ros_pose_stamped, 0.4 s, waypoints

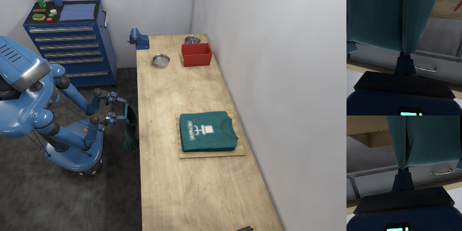R 545 -92 715, 92 18 -35, -20 98 -1, 3. L 543 77 718, 91 -24 -35, 26 97 1, 3. Base. Camera 762 -1016 1991, 11 57 -81, 99 -15 3
right_pose: {position: {x: 0.5449, y: -0.0922, z: 0.7152}, orientation: {x: -0.086, y: 0.818, z: 0.051, w: 0.567}}
right_gripper: {position: 0.0031}
left_pose: {position: {x: 0.5429, y: 0.0774, z: 0.7181}, orientation: {x: 0.110, y: 0.813, z: -0.071, w: 0.567}}
left_gripper: {position: 0.0026}
base: {forward: 0.0000, left: 0.0000, turn_left: 0.000}

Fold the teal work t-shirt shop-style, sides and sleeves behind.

right_pose: {position: {x: 0.5444, y: -0.0921, z: 0.7376}, orientation: {x: -0.086, y: 0.817, z: 0.051, w: 0.567}}
right_gripper: {position: 0.0000}
left_pose: {position: {x: 0.5430, y: 0.0777, z: 0.7398}, orientation: {x: 0.109, y: 0.813, z: -0.070, w: 0.568}}
left_gripper: {position: 0.0000}
